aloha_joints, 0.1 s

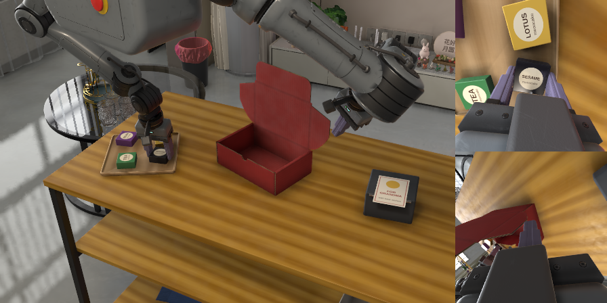R joints 29 49 -49 91 -60 -12 118, 452 -221 176, 12 45 -88, -16 -87 -47, 0. L joints 1 49 -68 104 -12 -59 114, 219 245 26, 18 10 -98, 48 -88 0, 53. Torso joints 647. Base. Camera -628 -902 933, 59 60 -54, 69 -72 -4
[0.024, 0.862, -1.185, 1.810, -0.216, -1.033, 1.983, 0.57, 0.506, 0.856, -0.864, 1.588, -1.046, -0.211, 2.052, 0.00, 0.647, 0.000, 0.000, 0.000]

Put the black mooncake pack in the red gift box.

[0.003, 0.888, -1.128, 1.881, -0.289, -1.072, 2.021, 0.53, 0.507, 0.854, -0.864, 1.587, -1.046, -0.212, 2.052, 0.00, 0.647, 0.000, 0.000, 0.000]
